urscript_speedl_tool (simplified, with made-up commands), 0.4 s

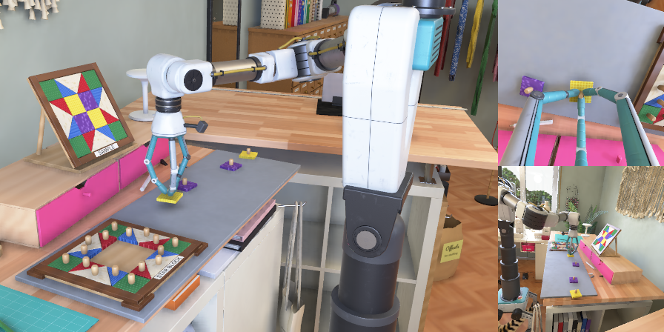R -174 520 1176, 0 100 0, -64 0 -76, 7, tips 0 -10 198, 8 5 199, -8 5 198. Base. Camera 572, 1 36 93, 100 -4 0

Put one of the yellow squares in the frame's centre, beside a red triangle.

speedl(in_tool([0.061, 0.158, -0.027, 0.01, 0.00, 0.11]), a=5)
rq_move(239)
set_thumb([0.000, 0.000, 0.000])
set_index([0.000, 0.000, 0.000])
set_middle([0.000, 0.000, 0.000])
set_base([0.000, 0.000, 0.000])
